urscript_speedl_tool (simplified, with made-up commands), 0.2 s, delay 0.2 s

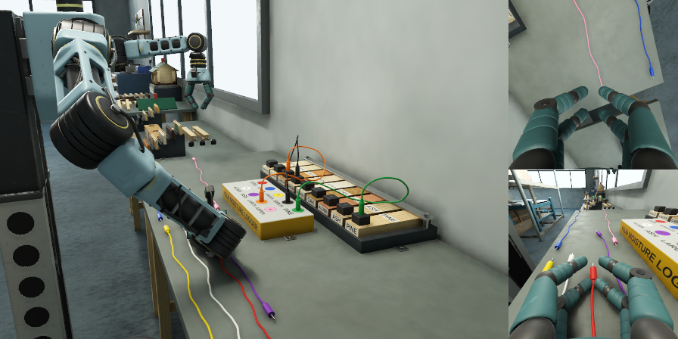R -126 393 945, -28 26 92, 96 0 29, 14, tips 19 -15 131, 19 15 131, -19 9 130, -19 -9 130. L -202 192 1564, -1 100 -8, -100 0 8, 14, tips 19 15 131, 19 -15 131, -19 -15 131, -19 16 131. Base. Camera 419, 0 27 96, 100 2 0

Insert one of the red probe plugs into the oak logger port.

right: speedl(in_tool([0.001, 0.001, 0.005, 0.00, 0.00, 0.00]), a=5)
right: rq_move(223)
right: set_thumb([0.000, 0.000, 0.000])
right: set_index([0.000, 0.000, 0.000])
right: set_middle([0.000, 0.000, 0.000])
right: set_ring([0.000, 0.000, 0.000])
left: speedl(in_tool([0.000, 0.000, 0.000, 0.00, 0.00, 0.00]), a=5)
left: rq_move(224)
left: set_thumb([0.000, 0.000, 0.000])
left: set_index([0.000, 0.000, 0.000])
left: set_middle([0.000, 0.000, 0.000])
left: set_ring([0.000, 0.000, 0.000])
set_base([0.000, 0.000, 0.00])
